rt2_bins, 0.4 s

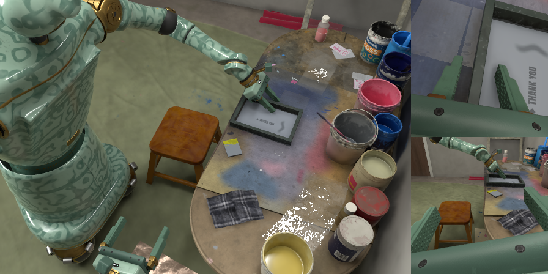R 544 -188 214, -8 99 -7, 96 9 25, 110. L 660 489 17, 75 2 -66, 2 -100 -1, 44. Camera 831 -437 1012, -27 55 -79, 90 43 -1

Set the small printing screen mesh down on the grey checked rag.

0 128 128 128 128 128 128 0 128 128 128 128 128 128 238
